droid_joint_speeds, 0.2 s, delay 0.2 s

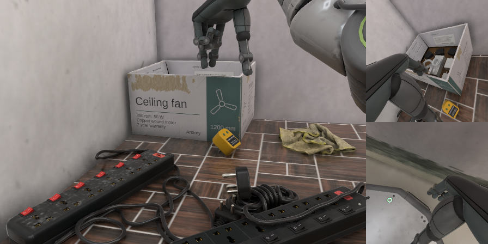R joints -34 6 78 29 -37 28, 101 -272 365, -17 60 -78, 58 -57 -57, 114, tips 18 -13 147, 25 124 148, 5 125 149, -15 125 145, -33 123 122. L joints 31 49 97 45 -87 14, 688 496 945, 0 0 -100, -100 0 0, 114, tips 18 13 147, 28 -124 148, 8 -124 149, -12 -47 79, -25 -47 71. Torso joints 697. Camera 108 922 1048, 84 -46 -30, -49 -87 -3

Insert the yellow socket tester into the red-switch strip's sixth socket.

[0.00, 0.00, 0.01, -0.01, -0.01, 0.01, 0.00, 0.000, 0.000, 0.000, 0.000, 0.000, 0.000, 0.000, 0.000, 0.000, 0.000, 0.000, 0.000, 0.000, 0.000, 0.000, -0.10, -0.10, -0.07, -0.09, 0.15, -0.08, 0.00, 0.000, 0.000, 0.000, 0.000, 0.000, 0.000, 0.000, 0.000, 0.000, 0.000, 0.000, 0.000, 0.000, 0.000, 0.000, 0.091]
